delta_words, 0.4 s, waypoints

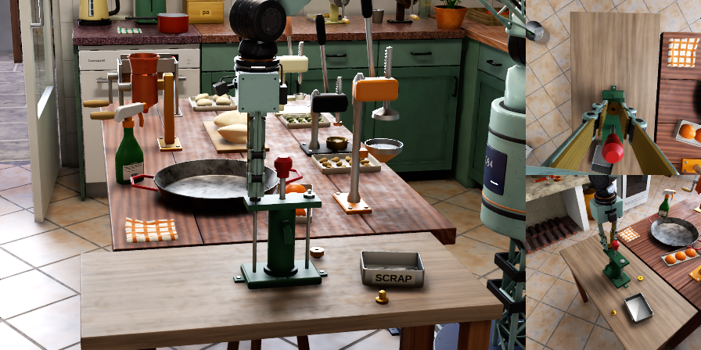R -7 582 1721, 0 100 0, -8 0 100, 29. Camera 1562, 0 31 95, 100 -1 0

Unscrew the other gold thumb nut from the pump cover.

R down 1 ccw 39 close 17
